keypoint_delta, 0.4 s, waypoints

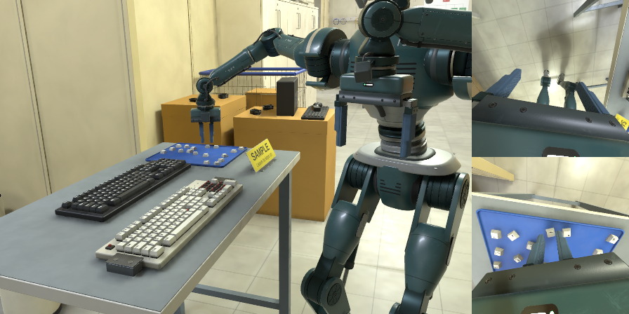R -122 382 1590, 0 100 0, 100 0 1, 23. L 233 191 725, 0 100 0, -72 0 70, 110. Base. Camera 419, -1 28 96, 100 3 0

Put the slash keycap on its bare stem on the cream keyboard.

R500520500501500502501500500 L500500500 B500500500
